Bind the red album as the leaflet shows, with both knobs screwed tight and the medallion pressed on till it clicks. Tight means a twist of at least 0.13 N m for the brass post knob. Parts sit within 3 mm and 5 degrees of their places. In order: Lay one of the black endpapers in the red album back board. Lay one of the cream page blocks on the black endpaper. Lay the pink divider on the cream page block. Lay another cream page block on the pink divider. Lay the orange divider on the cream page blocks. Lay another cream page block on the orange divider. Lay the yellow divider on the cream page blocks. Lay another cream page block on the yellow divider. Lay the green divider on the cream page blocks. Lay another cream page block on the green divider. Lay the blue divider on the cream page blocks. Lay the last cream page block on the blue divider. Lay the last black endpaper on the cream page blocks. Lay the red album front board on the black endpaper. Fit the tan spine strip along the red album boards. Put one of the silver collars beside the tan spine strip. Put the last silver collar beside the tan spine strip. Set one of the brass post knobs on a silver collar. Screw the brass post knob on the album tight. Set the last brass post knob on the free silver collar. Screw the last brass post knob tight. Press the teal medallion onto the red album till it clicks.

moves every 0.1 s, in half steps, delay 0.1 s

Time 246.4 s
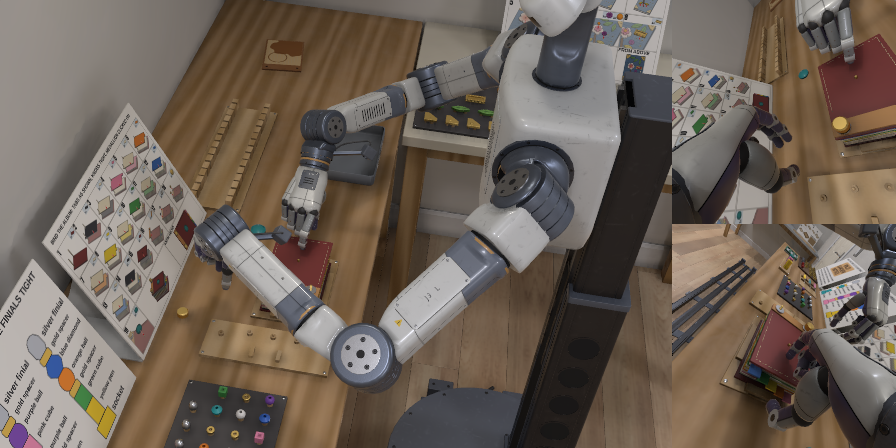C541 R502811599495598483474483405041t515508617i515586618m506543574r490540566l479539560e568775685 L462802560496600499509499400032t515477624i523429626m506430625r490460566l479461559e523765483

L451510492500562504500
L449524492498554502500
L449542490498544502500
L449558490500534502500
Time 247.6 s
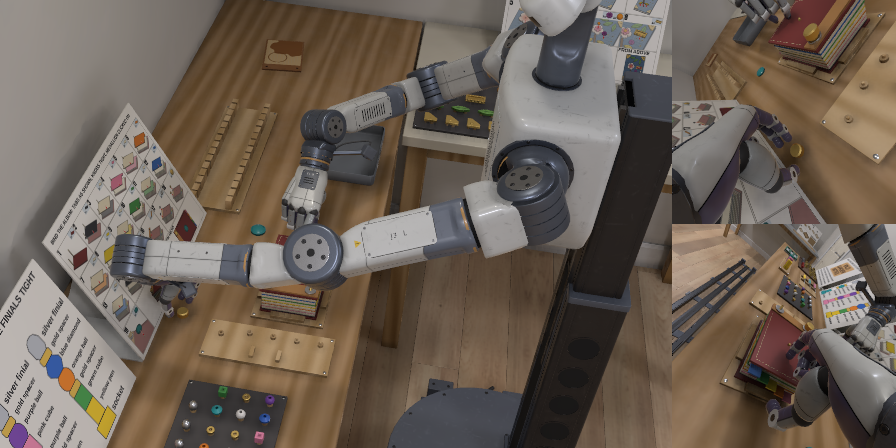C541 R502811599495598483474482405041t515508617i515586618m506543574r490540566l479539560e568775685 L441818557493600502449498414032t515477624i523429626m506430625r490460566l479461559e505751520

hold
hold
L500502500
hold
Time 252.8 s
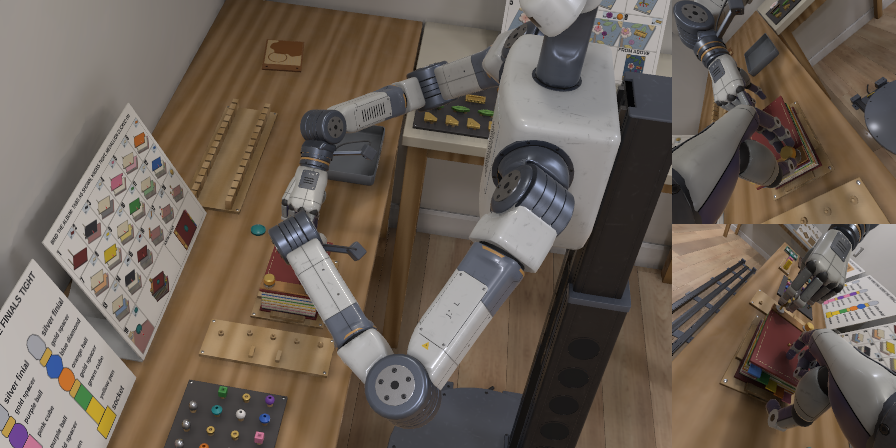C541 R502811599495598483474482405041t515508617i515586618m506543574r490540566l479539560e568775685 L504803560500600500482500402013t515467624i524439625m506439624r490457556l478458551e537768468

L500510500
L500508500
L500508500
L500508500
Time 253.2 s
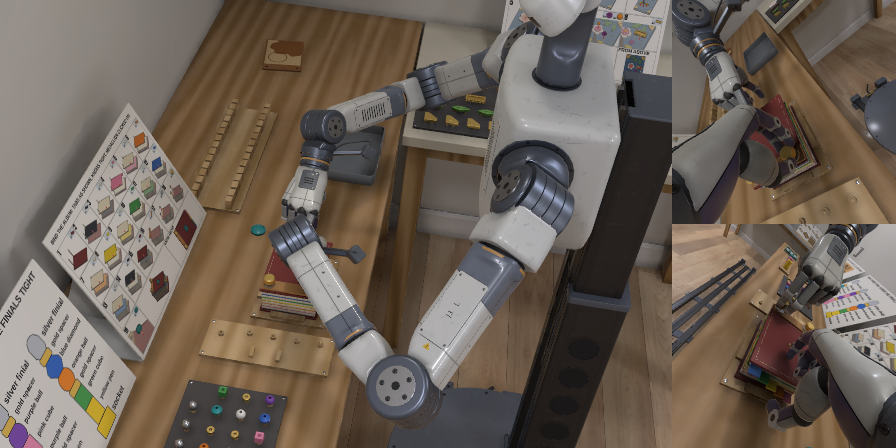C541 R502811599496598483474482405041t515508617i515586618m506543574r490540566l479539560e568775685 L504805560500600500482500402013t515467624i524439625m506439624r490457556l478458551e538768468

L500508500
hold
hold
L500502502500506500500t502484495i498509497m500508497
L500502504500518500500t502487496i498508498m500506498
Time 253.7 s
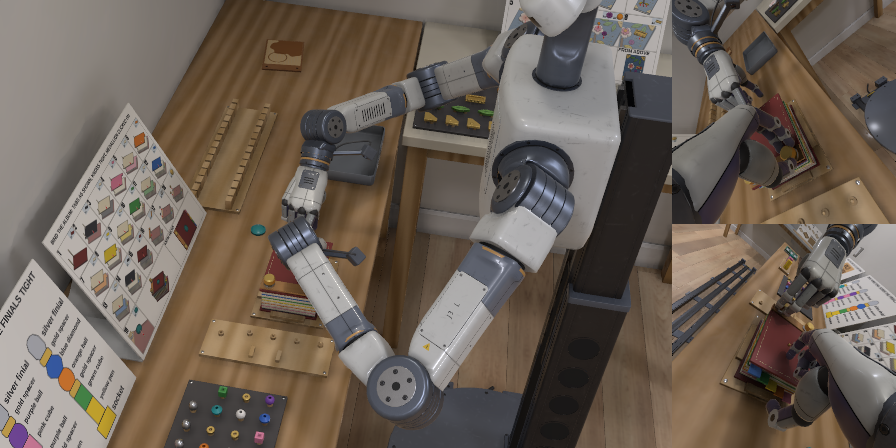C541 R502811599495598483474482405041t515508617i515586618m506543574r490540566l479539560e568775685 L504806561500600500482500402013t515467624i524439625m506439624r490457556l478458551e538768468

L500502504500550500500t502484495i498509497m500507497
L500502502500582500500t501482494m500507497
L500502502500604500500t501481493i498510497
L500502502500602500500t501486495i499507498m500505498
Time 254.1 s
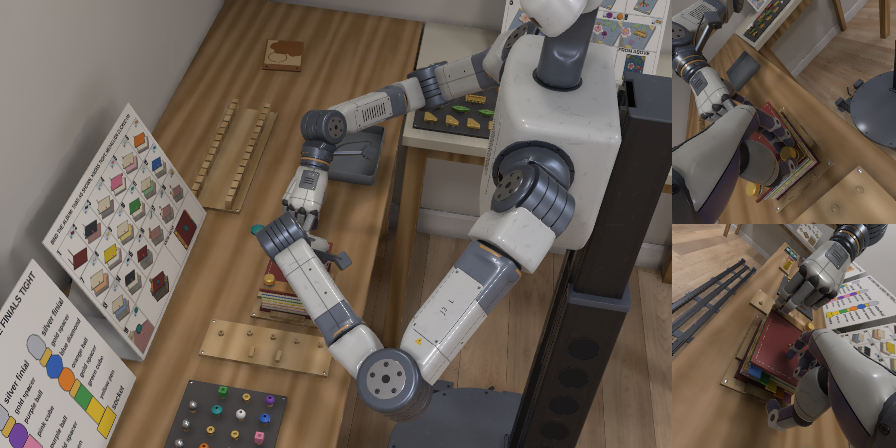C541 R502811599495598483474483405041t515508617i515586618m506543574r490540566l479539560e568775685 L503806561499600500455500411012t516467624i524440625m506440624r490457556l478458551e533768473

L500502502500568500500t500495499i499502500m500502500
L500502502498520498500t500501500i500499500m500499500
L500502500498460500500t499503500i500497500m500496500
L500502500500416500500t499505500i500495500m500494500
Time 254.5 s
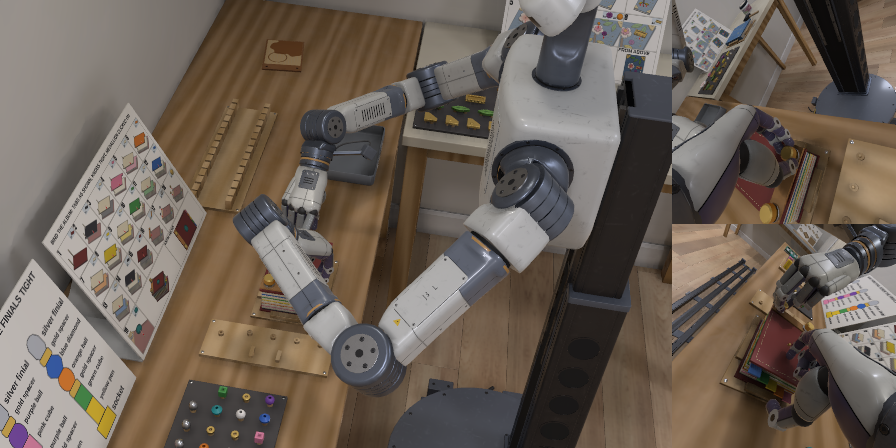C541 R502811599496598483474482405041t515508617i515586618m506543574r490540566l479539560e568775685 L503806561500600500420500440014t517468624i524439625m506440624r490457556l478458551e525767482

L500500498500390500500t499505500i500494500m500493501r500502504l501502502
L500498500500384500500i500495500r500501504l500501503
L500498500502384502500r500502507l500501504
L502498502502386502500i500499500l500501503
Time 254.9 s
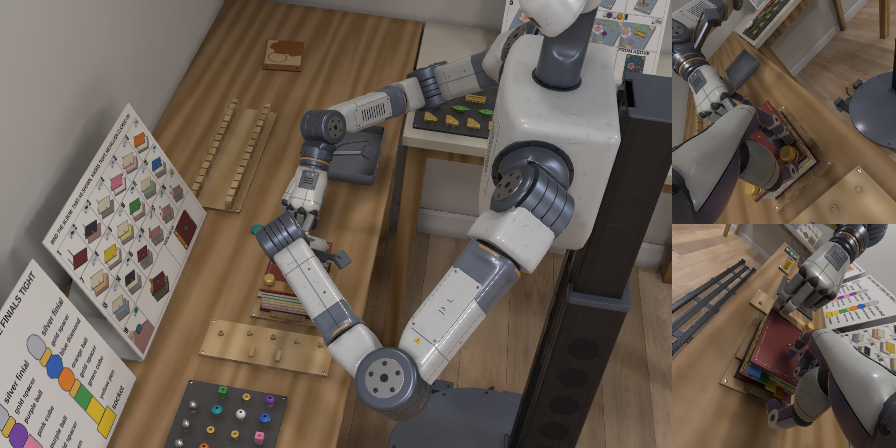C541 R502811599495598483474482405041t515508617i515586618m506543574r490540566l479539560e568775685 L503806561500600499472499404026t516474624i524433625m506433625r490459559l478459553e535768471

L502498500502384502500r500501505l501503504
L500498502502384500500r500500502l501502503e554544505
L500498502502382502500r500500502
L500498502500382502500l500500501
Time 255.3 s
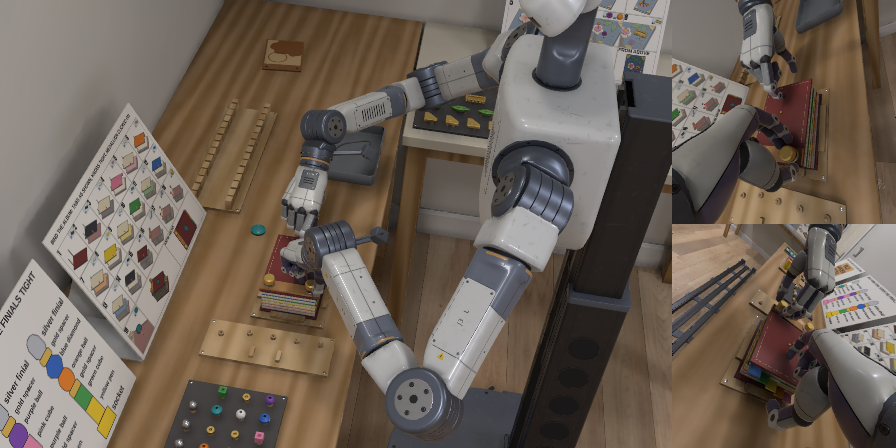C541 R502811599495598483474482405041t515508617i515586618m506543574r490540566l479539560e568775685 L504806561500600499546499411028t515475624i524431625m506432625r490460565l479462558e546772465

L498496502500382502500r500500501l500500501
L498496502500382502500
L498498500498382500500l500499501
L500498500498388500500
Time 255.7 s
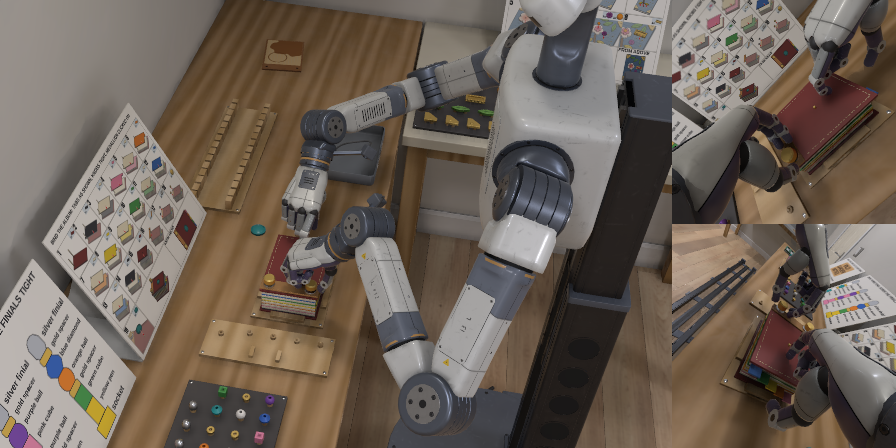C541 R502811599496598483474482405041t515508617i515586618m506543574r490540566l479539560e568775685 L503806561500600501595500470028t515475624i524431625m506432625r490460566l479462559e553788480

L500498504498406500500e525556633
L502498504498428502500e575562655
L502500500498440500500e602554665
L504502498496446498500t500497500i500503500m501503500e595530655
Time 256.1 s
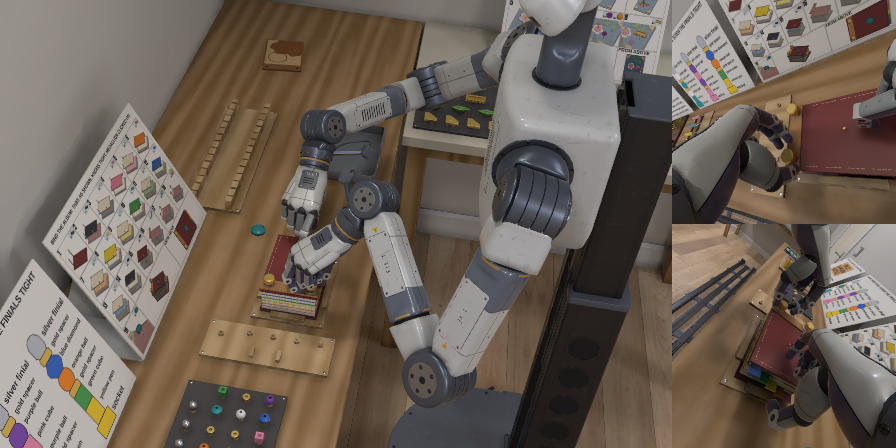C541 R502811599496598483474483405041t515508617i515586618m506543574r490540566l479539560e568775685 L503805561499600501594500533028t515475624i524431625m506432625r490460566l478461559e560800506

L504502498496462498500t500496500i500505500m501504500e558508601
L502502500496488500500m500504500
L500502498498534500500t499496500i500505500m500504500
L498500498500580500500i500504500m500504500
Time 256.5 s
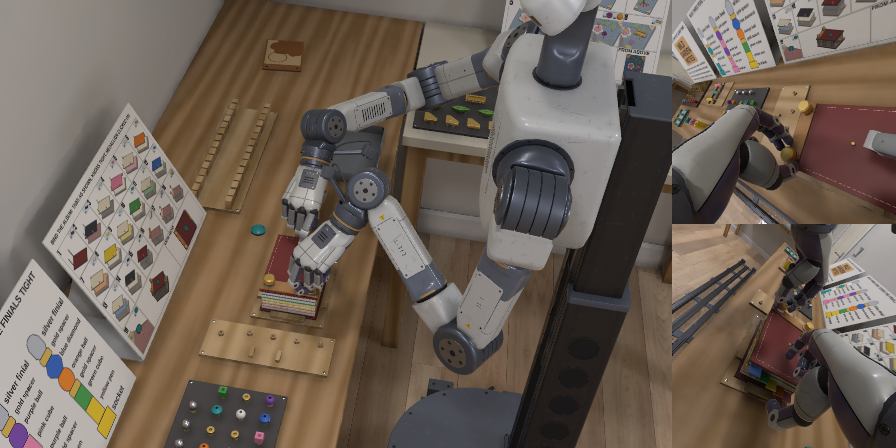C541 R502811599495598483474482405041t515508617i515586618m506543574r490540566l479539560e568775685 L503806561500600500583500556021t516471624i524436625m506436625r490460566l478461559e573804527

L500500498500606500500t500499500e492494377
L500500498500614500500t500496499m500501500e476482357
L500500498500616500500t500487496i499504498m500504498r500500497l501500498
L500500500502618500500t501479493i498509496m499508496
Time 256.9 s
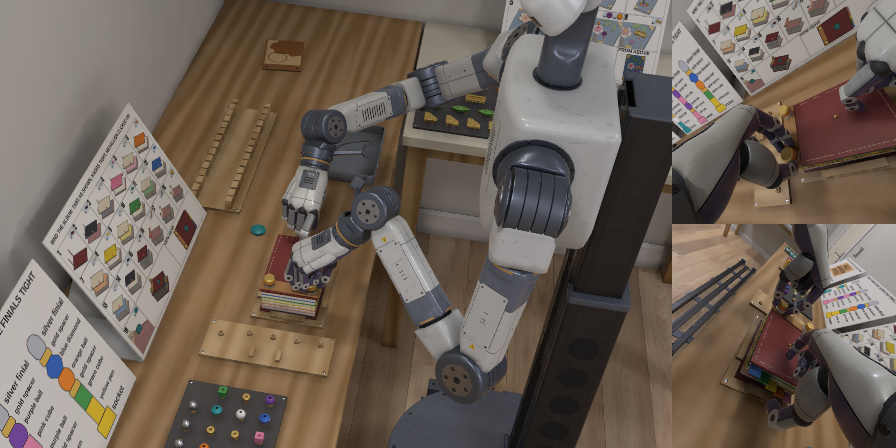C541 R502811599495598483474482405041t515508617i515586618m506543574r490540566l479539560e568775685 L503806561500600499600500498016t516470624i524439625m506439625r490460566l478461559e572803507

L500498502502618500500t501478492i498510496m499508496r500500497l501500497e451442373
L500498500502618500500t501478492i498510496m499509496r500500497
L498498500502618498500r500500497l500500498
L498498500502616498500r500500497l500500498
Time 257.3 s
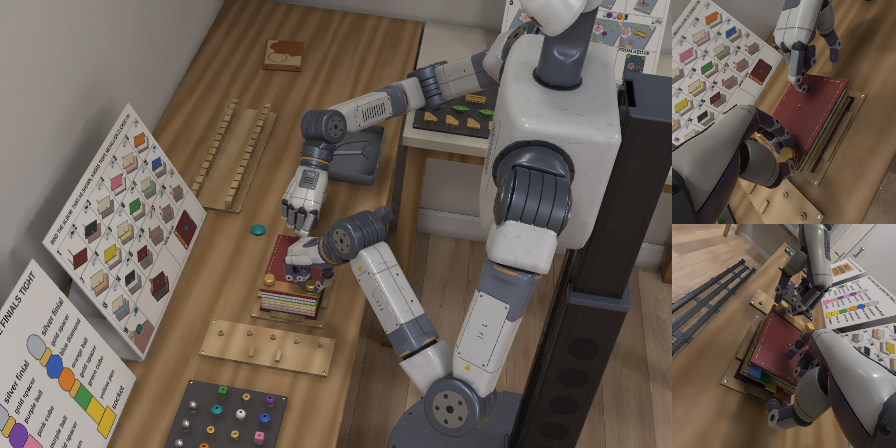C541 R502811599495598483474482405041t515508617i515586618m506543574r490540566l479539560e568775685 L504806561499600498569499427012t516467623i523440624m505440624r490460562l479461556e562793483

L498496500502616498500i499511497r500500497l500500498e422450475
L498496500502616498500
L498498502502616498500t500480493r500499497l500499498
L498498502502616498500t500482494i498509497m501508497l500499498
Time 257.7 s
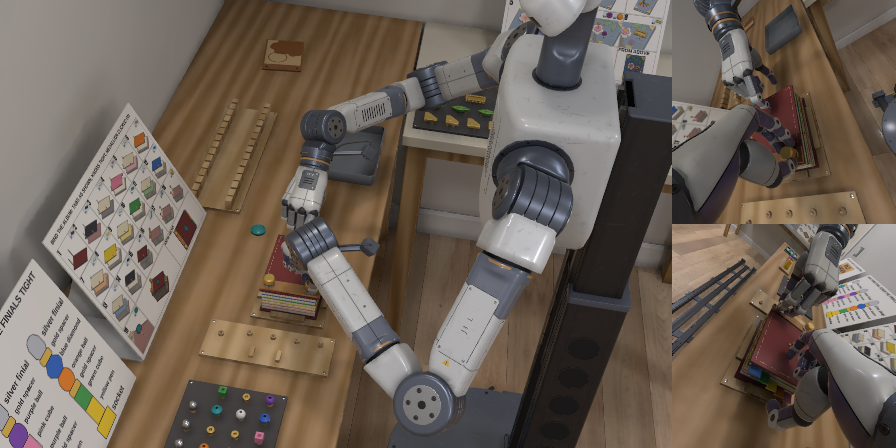C541 R502811599496598483474483405041t515508617i515586618m506543574r490540566l479539560e568775685 L504806561500600499499499400012t516467623i524440625m505440624r490460559l479460554e547782476

L500498502502618498500t499484495m501507498l500499498
L500498502502614500500t499487496i498507498m500505498r500499499e417466555
L500498502500582500500t500494498i499503499m499503499e439466537
L498498500500534500500t501500500i500499500m499500500r500500501l500500501
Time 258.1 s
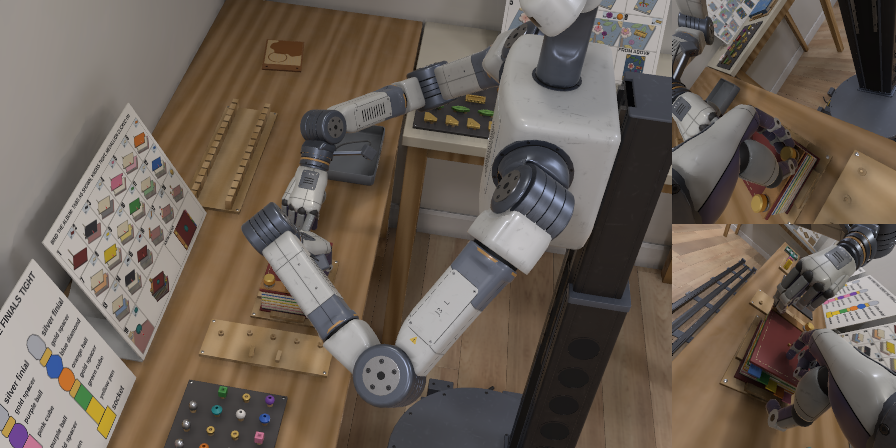C541 R502811599495598483474483405041t515508617i515586618m506543574r490540566l479539560e568775685 L504806561500600500430500429012t516468624i524440625m506440625r490459557l478459552e532777485

L500498500500472500500t500502500i501497500m500497500r500501501
L500498500500422500500t500504500i500496500m500495500
L500500500500392500500t499506500i500493500m500493500r500500502l501501502
L500500500500384500500t499505500i499494500m501495500r500502503l501502503
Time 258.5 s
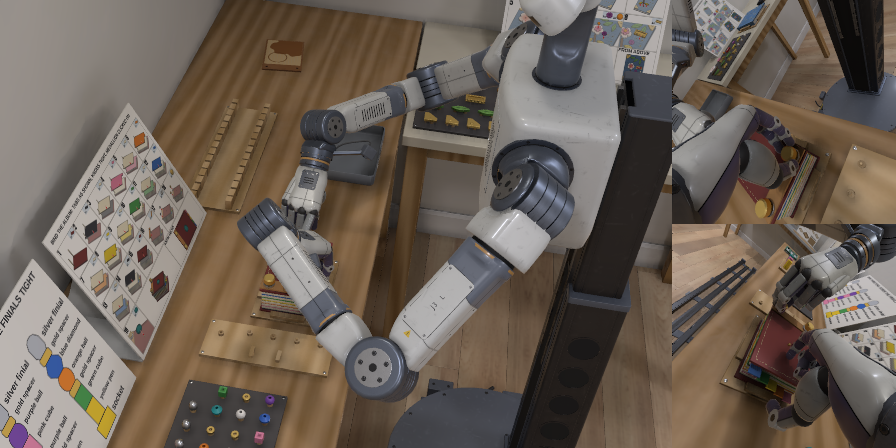C541 R502811599496598483474482405041t515508617i515586618m506543574r490540566l479539560e568775685 L503806561499600500435499424018t516470624i525437625m505438624r491459558l478459553e532775483

L500500500502384500500t499503500r500500505l501502503
L502498500502384500500i500499500m501499500l500502503e575522462
L502498500502384500500r500500503l500500502
L502498502500384502500l500500502
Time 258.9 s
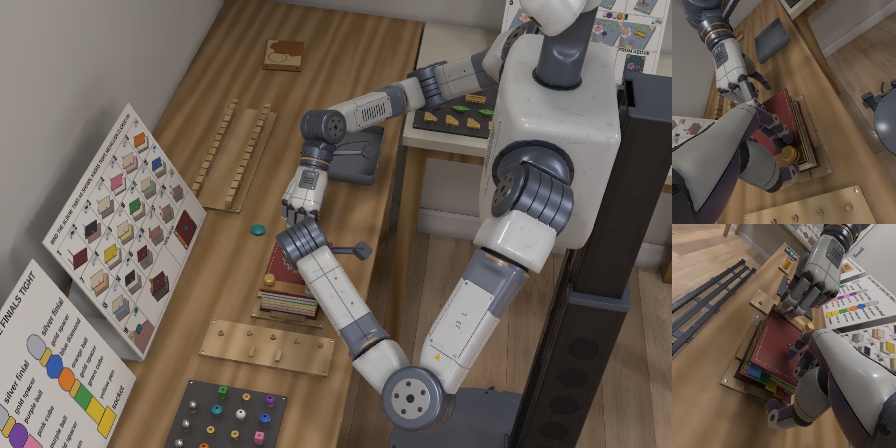C541 R502811599496598483474482405041t515508617i515586618m506543574r490540566l479539560e568775685 L503806561500600499506499400028t516475624i524431625m506433625r491460562l479462556e546778472

L500500502500384502500r499500502e561558539
L500500502500384502500l500500502
L498500502500382502500r500500502
L498498502500382502500r500500501l500499501
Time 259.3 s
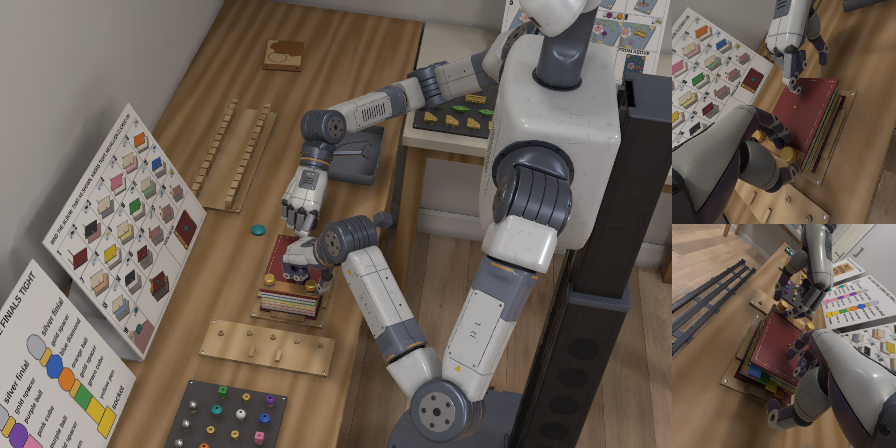C541 R502811599496598483474482405041t515508617i515586618m506543574r490540566l479539560e568775685 L504806561501600500574500433028t515475624i524431625m506432625r490460565l479462558e558788477

L500500500498384500500
L502500500498384500500
L502500502498394500500
L500498504498410500500e519524624
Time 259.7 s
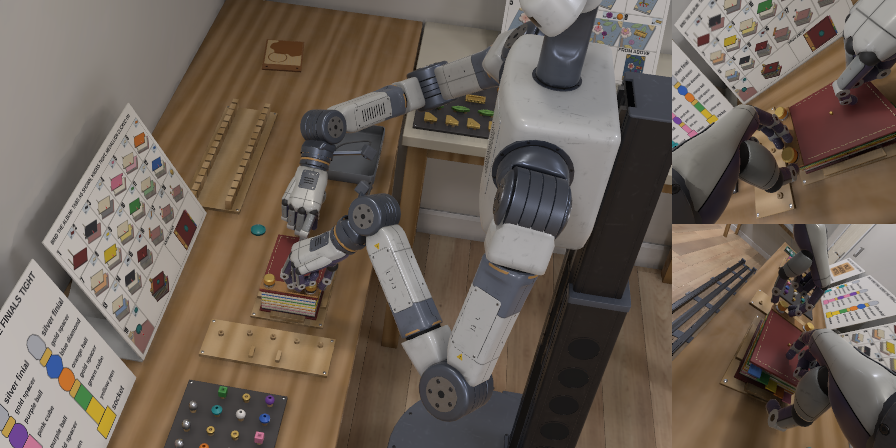C541 R502811599495598483474482405041t515508617i515586618m506543574r490540566l479539560e568775685 L503806561500600501600500505028t515475624i524431625m506432625r490460566l478461559e565800500

L500498502498422500500t500499500i499502500m500501500e550520645
L502500500498448500500t500496500i499505500m500504500e556512621
L506502501496478498500i500505500
L502502500496528500500t500496500i500505500m500504500
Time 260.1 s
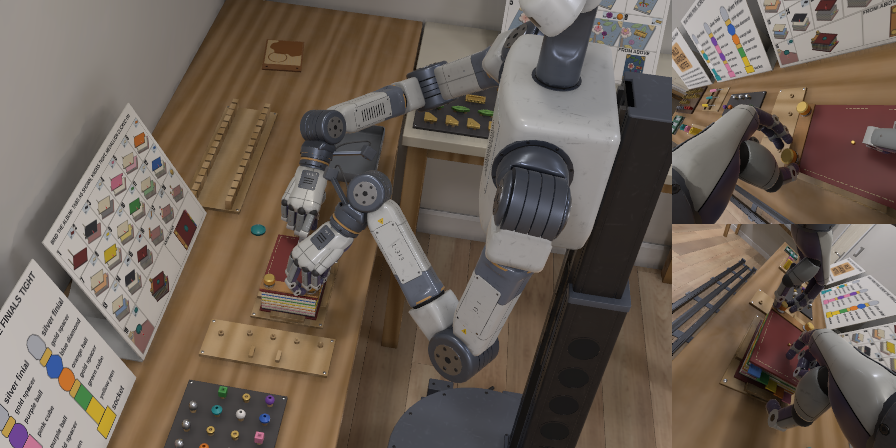C541 R502811599496598483474482405041t515508617i515586618m506543574r490540566l479539560e568775685 L503805561500600501584500554025t515474624i524433625m506433625r490460566l478461559e572804525

L500502500498574500500t499497500i500504500m500504500
L500502498500606500500t499497500
L500500498500612500500t500499500i500501500m500499500e489486375
L500498498502584500500t500492498i500503499m500501499r500499499l501500499
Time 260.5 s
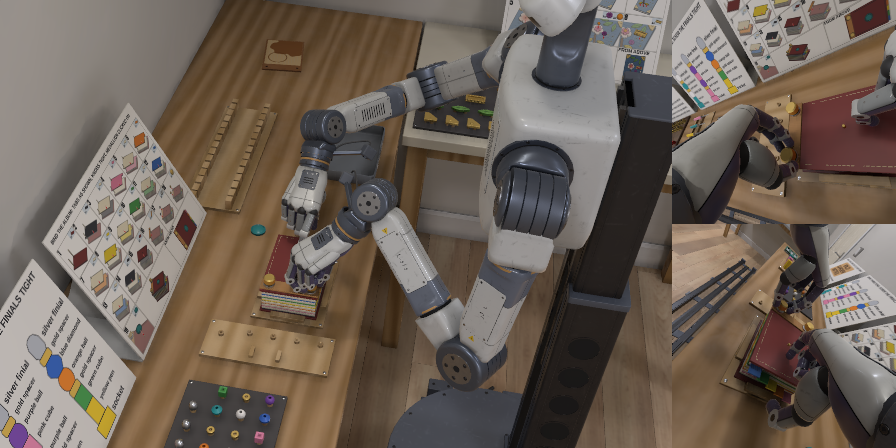C541 R502811599495598483474482405041t515508617i515586618m506543574r490540566l479539560e568775685 L503806561500600499600500509017t515471624i524439625m506439625r490460566l478461559e573803509

L500498500502544500500t501484495i499508497m499505497r500500497l501500497
Lt502478492i498511496m499509496
L500498502r500500497
Lt501479492i498511496m500508497r500500497l501500498
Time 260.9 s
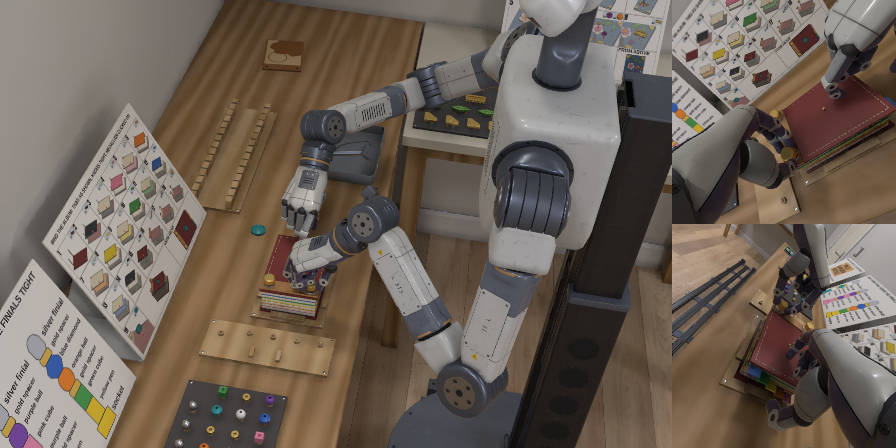C541 R502811599495598483474482405041t515508617i515586618m506543574r490540566l479539560e568775685 L503806561500600500598500481013t516468624i524440625m506440623r490460563l479461557e572802502

L498498500500512500500l501499498
L498498502500552500500r500500497l500500498
L498498502500590500500l500500498
L500498500500612500500t502479493r500499497l500500498
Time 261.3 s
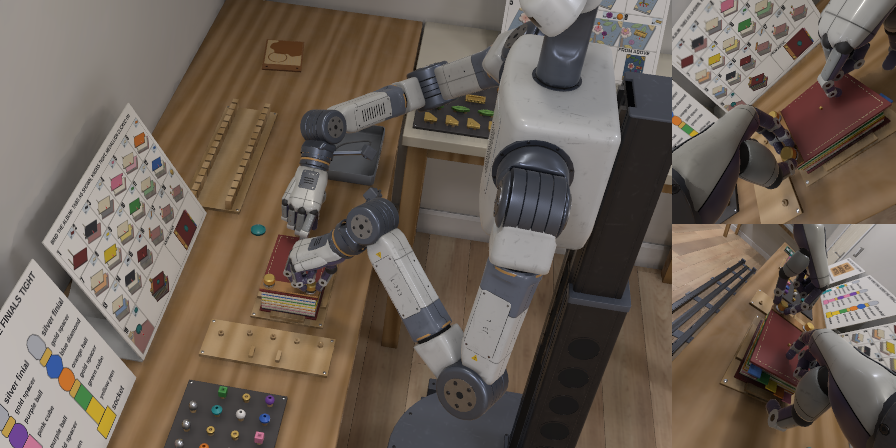C541 R502811599495598483474482405041t515508617i515586618m506543574r490540566l479539560e568775685 L504806561500600499595500469012t515468624i524441625m506441623r490460560l479460555e571801499

L500498500502616500500
L498498500502616498500t502481494i498509497m500506498l500499498e430442430
L500498500502616498500t501482494r500499498
L500498500500618498500t501484494m500505498l500499499e419456485
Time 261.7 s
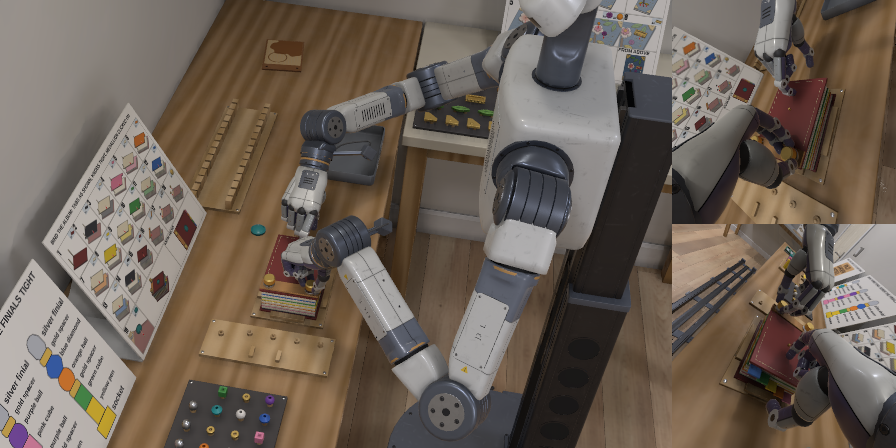C541 R502811599495598483474482405041t515508617i515586618m506543574r490540566l479539560e568775685 L503806561500600499548500412012t516468624i524440625m506441624r490459558l479460552e559791481

L500498500502618500500t501485495i499508497r499499499l500499499
L500498502502618498500t501486495r499498499
L500498500500616498500
L500498502500616500500
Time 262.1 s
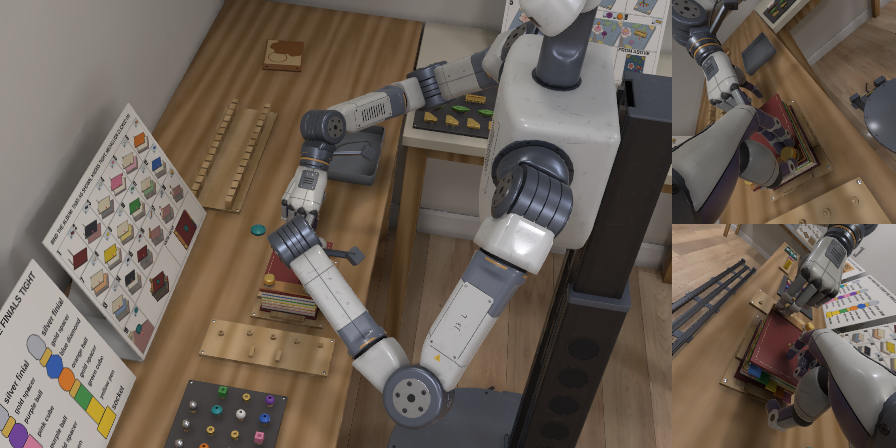C541 R502811599496598483474483405041t515508617i515586618m506543574r490540566l479539560e568775685 L503806561499600500472500404013t516468624i524440625m506441624r490458556l478459551e544783481

L500498502500602500500t500490497i499505498m500503498e417452537
L500498500500560500500t500498500i500501500m500501500r500501500
L500498498500508500500t500501500i500498500m500498500
L500500500500448500500t500504500i500497500m500496500
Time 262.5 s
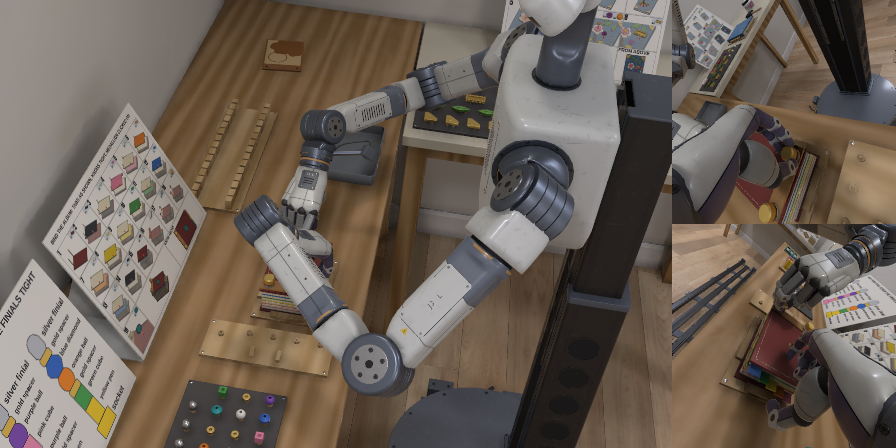C541 R502811599496598483474482405041t515508617i515586618m506543574r490540566l479539560e568775685 L503806561500600500420500441014t516468624i524439625m506440624r490457556l478458551e529775487

L500500500500408500500t499505500i500494500m500494500r500500501l500500501
L500500498500386500500t499505500i499494500m500494501r500502503l500501504
L500500498500386500500t499503500r500501506l501503504
L500500500500384500500i500498500m500498501l501502505
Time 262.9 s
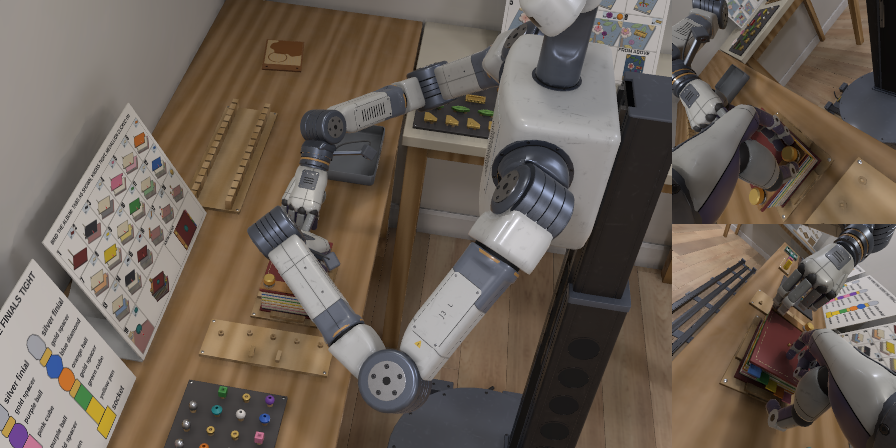C541 R502811599495598483474482405041t515508617i515586618m506543574r490540566l479539560e568775685 L503806561500600500457500410024t515474624i524434625m506434624r490459557l478459552e538778479

L502500500502384500500r500500503l500500503
L502500500502384502500m500499500r500500502l500500503e573534490
L502500500500382502500r500500502
L500498502500382502500r500500502l501501502
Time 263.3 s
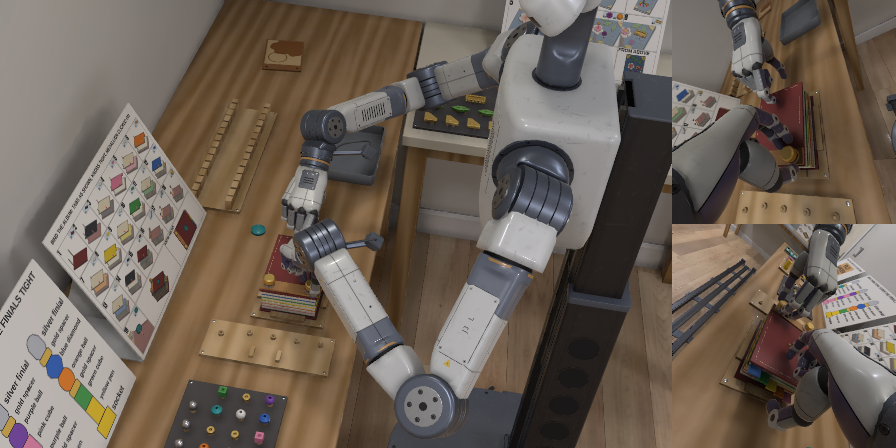C541 R502811599496598483474482405041t515508617i515586618m506543574r490540566l479539560e568775685 L503806561500600500532499405028t515475624i524432625m506432625r490460562l478460557e551782472

L500498502500382502500r500500502l501500502e555570579
L498500502500382502500r500500502
L500500502500382500500r500500502
L500500500500382500500
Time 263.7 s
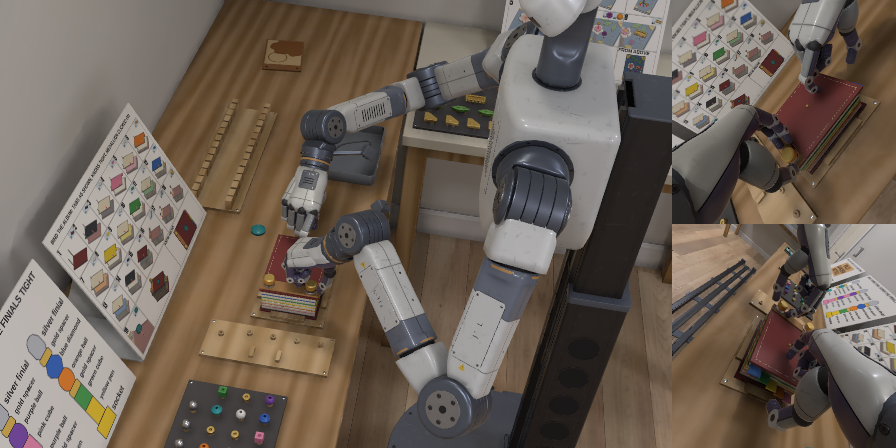C541 R502811599496598483474482405041t515508617i515586618m506543574r490540566l479539560e568775685 L503806561500600500589500455028t515475624i524432625m506432625r490460565l479461559e562794485

L502500500498386500500
L502500502498394500500
L500498504498404502500e537520652
L500498502496434500500t500496500i500504500m500504500e551512633
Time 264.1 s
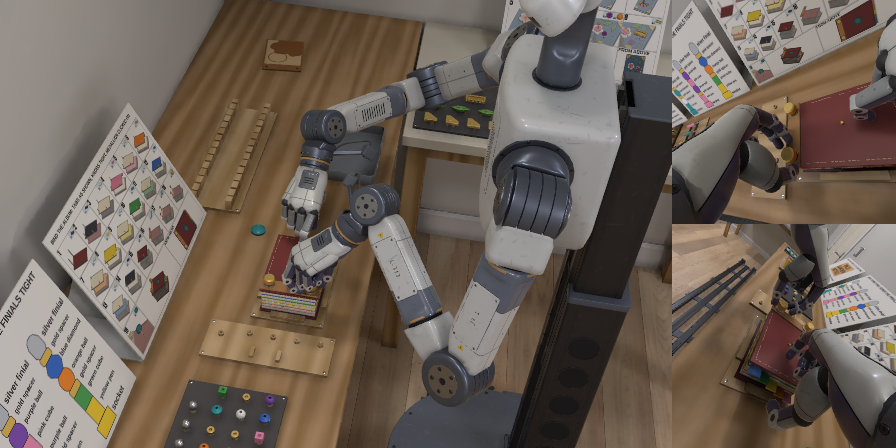C541 R502811599496598483474482405041t515508617i515586618m506543574r490540566l479539560e568775685 L503806561500600501596499529028t515475624i524432625m506432625r490460566l479461560e567802510

L504500500
L502500498498520500500i500504500m500504500
L500502498500570500500t500497500i500504500m500504500
L500502498500604500500t500497500i500504500m500504500
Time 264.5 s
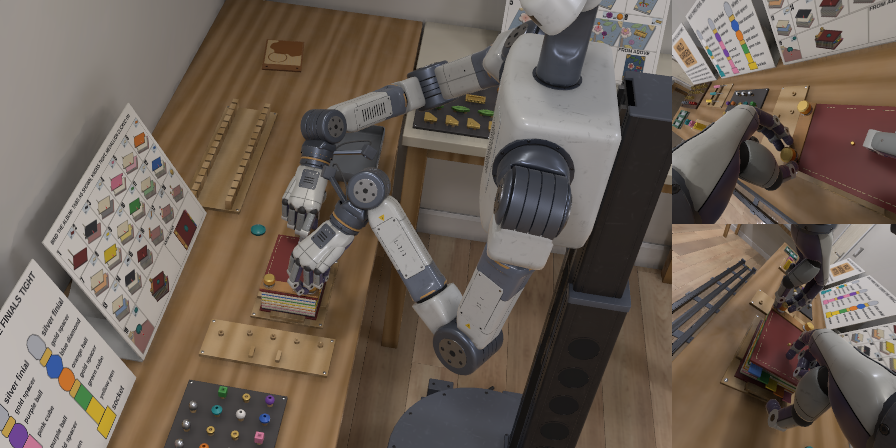C541 R502811599495598483474482405041t515508617i515586618m506543574r490540566l479539560e568775685 L503806561500600500586500551021t515471624i524435625m506436625r490460566l479461560e573804525

L502500498500616500500t499500500i500499500m500499500e491488373
L500500498500616502500t500494498i499501499m500501499r500500499l500500499
L500500500502616500500t501486496i499505498m500505498r500500497l500500497
L500498500502618500500t502476492i498512497m500511496l501500497
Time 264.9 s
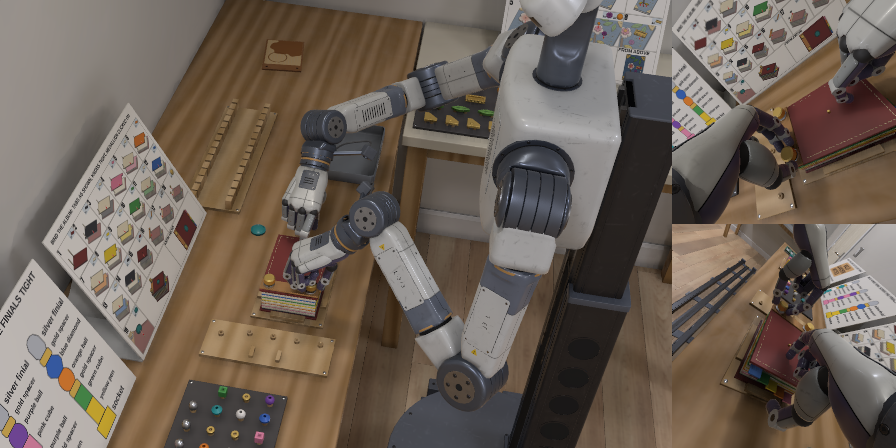C541 R502811599495598483474482405041t515508617i515586618m506543574r490540566l479539560e568775685 L503806561500600499598500482018t515470624i524437625m506437625r490460566l479461560e572802503

L498498500502618500500i499510497r500500497
L498498500502616500500m500510496r500500497l501499497
L498498500502614498500e427444442
L498498500502616498500i498509497r500500497
